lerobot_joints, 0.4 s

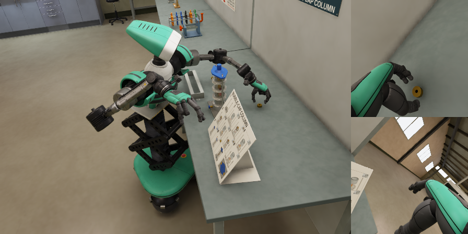R joints 126 85 -76 116 59 -73 35, 552 -406 1143, 47 -25 -85, 86 -8 50, 96, tips 15 -10 123, 24 103 125, 6 103 125, -10 40 66, -22 39 59. L joints 82 59 -66 106 47 -81 64, 603 275 845, 0 0 -100, -94 -34 0, 48, tips 15 -15 124, 24 -78 125, 6 -78 125, -10 -40 66, -21 -39 60. Torso joints 150. Base. Camera 1004 -1070 1740, -50 64 -58, 82 56 -11
{"right_j1.pos": 126.2, "right_j2.pos": 84.7, "right_j3.pos": -75.9, "right_j4.pos": 116.3, "right_j5.pos": 59.4, "right_j6.pos": -72.9, "right_j7.pos": 34.5, "right_grip.pos": 100, "right_thumb_x.pos": 15.3, "right_thumb_y.pos": -9.5, "right_thumb_z.pos": 123.5, "right_index_x.pos": 23.7, "right_index_y.pos": 103.5, "right_index_z.pos": 125.0, "right_middle_x.pos": 6.1, "right_middle_y.pos": 103.4, "right_middle_z.pos": 125.1, "right_ring_x.pos": -9.8, "right_ring_y.pos": 40.2, "right_ring_z.pos": 65.7, "right_little_x.pos": -21.7, "right_little_y.pos": 38.9, "right_little_z.pos": 59.5, "left_j1.pos": 82.0, "left_j2.pos": 59.2, "left_j3.pos": -65.7, "left_j4.pos": 106.3, "left_j5.pos": 46.9, "left_j6.pos": -81.3, "left_j7.pos": 64.5, "left_grip.pos": 50, "left_thumb_x.pos": 15.3, "left_thumb_y.pos": -15.2, "left_thumb_z.pos": 124.4, "left_index_x.pos": 24.1, "left_index_y.pos": -77.9, "left_index_z.pos": 125.4, "left_middle_x.pos": 6.1, "left_middle_y.pos": -78.0, "left_middle_z.pos": 125.0, "left_ring_x.pos": -9.9, "left_ring_y.pos": -39.8, "left_ring_z.pos": 66.0, "left_little_x.pos": -21.3, "left_little_y.pos": -38.9, "left_little_z.pos": 59.8, "t1.pos": 150.3, "forward.pos": 0.0, "left.pos": 0.0, "turn_left.pos": 0.0}

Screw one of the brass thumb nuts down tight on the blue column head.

{"right_j1.pos": 126.2, "right_j2.pos": 84.8, "right_j3.pos": -75.9, "right_j4.pos": 116.3, "right_j5.pos": 59.4, "right_j6.pos": -72.9, "right_j7.pos": 34.5, "right_grip.pos": 100, "right_thumb_x.pos": 15.4, "right_thumb_y.pos": -9.5, "right_thumb_z.pos": 123.8, "right_index_x.pos": 23.7, "right_index_y.pos": 103.4, "right_index_z.pos": 125.0, "right_middle_x.pos": 6.0, "right_middle_y.pos": 103.3, "right_middle_z.pos": 125.1, "right_ring_x.pos": -9.9, "right_ring_y.pos": 40.2, "right_ring_z.pos": 65.8, "right_little_x.pos": -21.4, "right_little_y.pos": 38.9, "right_little_z.pos": 59.5, "left_j1.pos": 78.7, "left_j2.pos": 59.0, "left_j3.pos": -66.8, "left_j4.pos": 105.9, "left_j5.pos": 44.0, "left_j6.pos": -78.4, "left_j7.pos": 66.5, "left_grip.pos": 41, "left_thumb_x.pos": 15.3, "left_thumb_y.pos": -23.5, "left_thumb_z.pos": 124.3, "left_index_x.pos": 22.9, "left_index_y.pos": -73.3, "left_index_z.pos": 125.3, "left_middle_x.pos": 5.9, "left_middle_y.pos": -74.5, "left_middle_z.pos": 124.8, "left_ring_x.pos": -9.9, "left_ring_y.pos": -40.0, "left_ring_z.pos": 65.4, "left_little_x.pos": -21.0, "left_little_y.pos": -39.1, "left_little_z.pos": 59.5, "t1.pos": 150.2, "forward.pos": -0.1, "left.pos": 0.0, "turn_left.pos": 0.0}
